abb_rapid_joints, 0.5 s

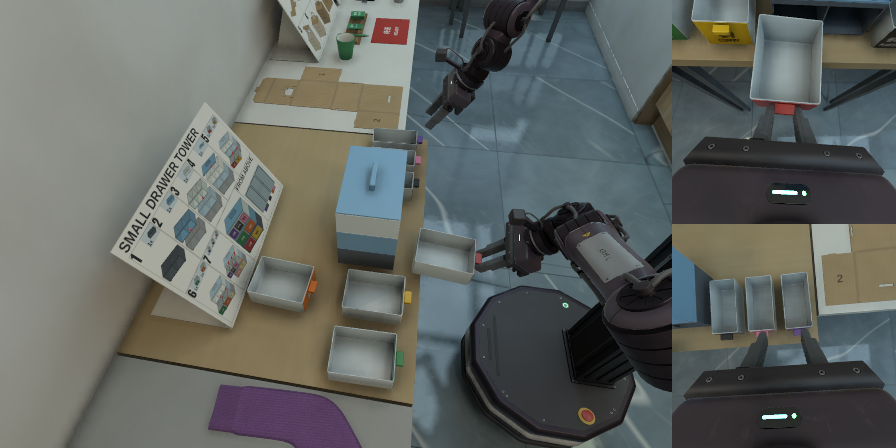R joints 90 66 -124 110 -32 -29 -58, 509 -301 148, 50 0 -87, 0 -100 0, 48. L joints 62 33 -126 112 -4 -70 -61, 375 69 61, 61 -5 -79, -8 -100 -1, 27. Torso joints 861. Base. Camera 584 577 812, 13 -59 -79, -98 -17 -4
T_ROB_R: MoveAbsJ [90.3,66.0,-124.2,109.7,-32.0,-28.9,-58.5], vmax, fine, tool0;
T_ROB_R: g_MoveTo 47.6;
T_ROB_L: MoveAbsJ [62.2,32.7,-125.8,112.4,-3.7,-70.2,-60.9], vmax, fine, tool0;
T_ROB_L: g_MoveTo 27.0;
Set_torso [860.6];
Set_base [0.0,0.0,0.0];

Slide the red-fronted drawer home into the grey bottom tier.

T_ROB_R: MoveAbsJ [90.3,66.1,-124.2,109.8,-31.9,-29.0,-58.5], vmax, fine, tool0;
T_ROB_L: MoveAbsJ [59.1,29.1,-120.8,104.5,-6.6,-66.6,-61.2], vmax, fine, tool0;
T_ROB_L: g_MoveTo 0.0;
Set_base [0.0,-0.1,0.0];
